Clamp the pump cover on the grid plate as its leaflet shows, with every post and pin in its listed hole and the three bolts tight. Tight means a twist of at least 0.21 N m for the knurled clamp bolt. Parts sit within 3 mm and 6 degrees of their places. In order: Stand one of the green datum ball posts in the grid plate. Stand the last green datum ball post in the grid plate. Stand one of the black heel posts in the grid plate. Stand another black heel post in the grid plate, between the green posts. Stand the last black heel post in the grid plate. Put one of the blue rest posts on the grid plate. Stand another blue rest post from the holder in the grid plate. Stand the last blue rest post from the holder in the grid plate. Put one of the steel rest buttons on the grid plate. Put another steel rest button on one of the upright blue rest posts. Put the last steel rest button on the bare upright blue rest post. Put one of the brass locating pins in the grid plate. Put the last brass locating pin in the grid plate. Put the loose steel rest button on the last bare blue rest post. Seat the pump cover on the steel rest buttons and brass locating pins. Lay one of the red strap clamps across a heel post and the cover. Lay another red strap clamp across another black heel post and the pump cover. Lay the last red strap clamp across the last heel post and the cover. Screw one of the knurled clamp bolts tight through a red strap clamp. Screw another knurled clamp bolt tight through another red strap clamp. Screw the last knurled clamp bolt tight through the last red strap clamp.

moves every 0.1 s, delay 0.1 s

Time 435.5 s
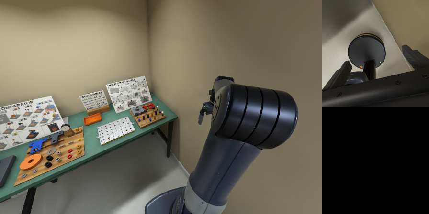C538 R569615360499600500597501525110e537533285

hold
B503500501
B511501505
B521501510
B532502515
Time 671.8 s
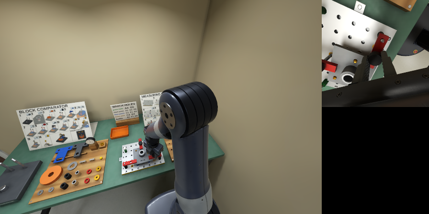C538 R489666335500600499574500433027e514537294

R501499500500559500500
R501499500501561500500
R501499500500560500500
R501499500500559500500
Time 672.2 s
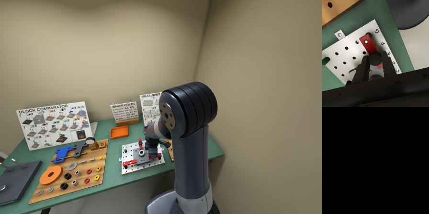C538 R489666335500600499493499400027e514537294

R501499500501555500500
R501499500500535500500
R501499500500513500500
hold
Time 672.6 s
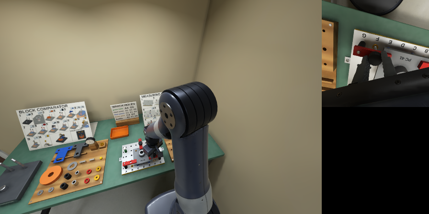C538 R489666335500600499428499431026e514537294

hold
R501499500500500500510
R501499500500500500508
hold
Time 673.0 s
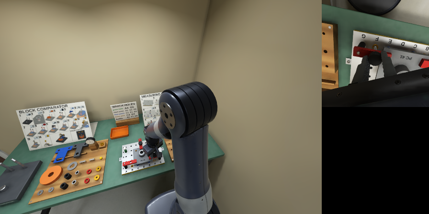C538 R489666335500600499427500432030e514537294

hold
R501500499500495500500
R501500499500475500500
R501500500500453500500
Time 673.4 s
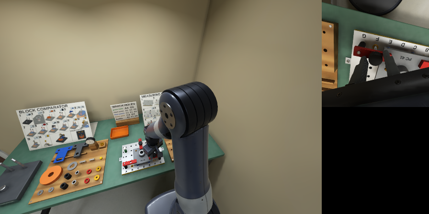C538 R489666335500600499432500427034e514537294

R501500500500442500500
R501499500500441500500
R501499499500440500500
R501500500500440500500
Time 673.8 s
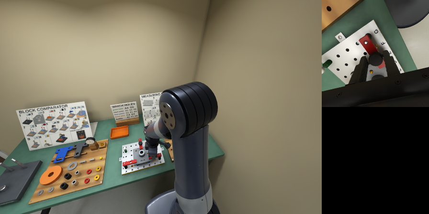C538 R489665335500600500510500401034e514537294

R501500500500441500500
R501500500500441500500
R501499500500440500500
R501499500500440500500
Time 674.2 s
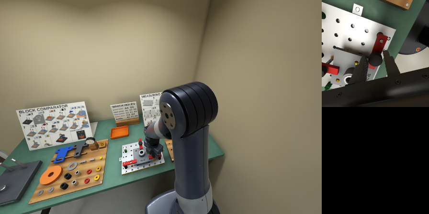C538 R489666335500600500584500446034e514537294

R501500500500441500500
R500500500500440500500
R500500500500441500500
R501499500500440499500
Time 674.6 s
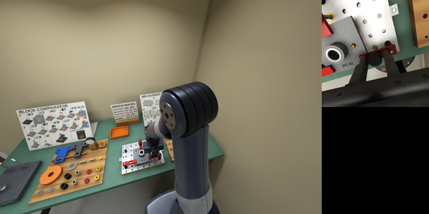C538 R489666336500600500595500532034e514537294

R501499500500441499500
R500500500500440500500
R500500500500440500500
R501500500500441500500
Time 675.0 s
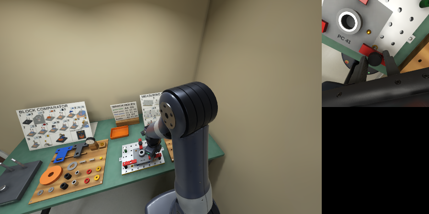C538 R489666336500600500534500594034e514537294

R500499500500441500500
R500499499500441500500
R500500499500440500500
R501500500500440500500
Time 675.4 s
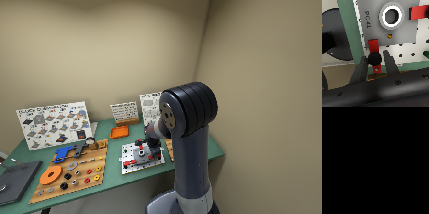C538 R489665335500600499449500586034e514537294

R501500500501440500500
R501499499501441500500
R500499499500440500500
R500500500500445500465
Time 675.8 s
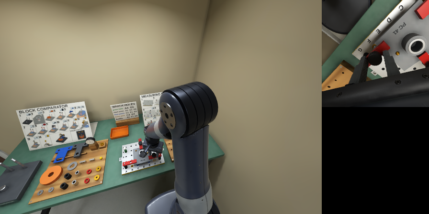C538 R489665335500600500401500513034e514537294

R501500500500465500500
R501500499500488500500
hold
R501499499500504500500
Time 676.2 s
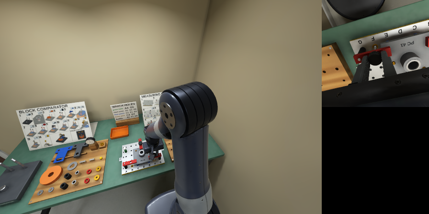C538 R489666335500600500404500471027e514537294

R501499500500525500500
R501499500500548500500
R501499500500558500500
R500500500500559500500
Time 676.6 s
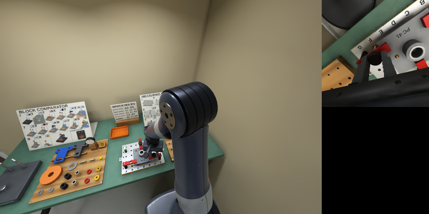C538 R489666335500600500402500519026e514537294

R500500500500559500500
R500500500500559501500
R500500500500560500500
R500500501500559500500
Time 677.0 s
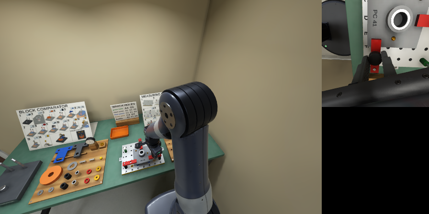C538 R489666335500600500453500588026e514537295

R500500501500559501500
R500500501500559501500
R500500501500561500500
R500500501500561500500
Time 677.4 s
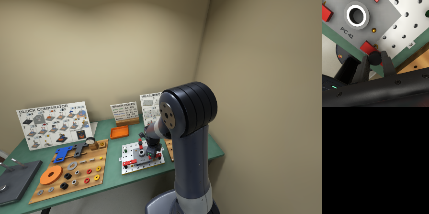C538 R489666335500600499538501592026e514537295

R500500501501560500500
R501500502501559501500
R501500502501559500500
R501500502501561500500
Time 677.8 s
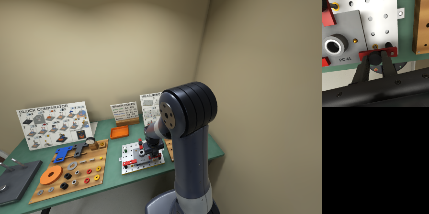C538 R490666335500600499596500528026e514537295

R501500501501561500500
R501500501501560500500
R501500501500559500500
R502500501500559500500
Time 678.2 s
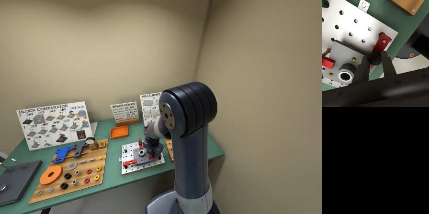C538 R489666335500600499581500441026e514537295

R502500501500559500500
R502500501500559500500
R502500500500560500500
R502500500500560500500
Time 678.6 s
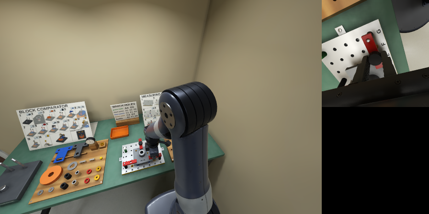C538 R489666335500600499505499400026e514537295

R501500500500559500500
R501500500500555500500
R501500500500535500500
R501500500500513500500
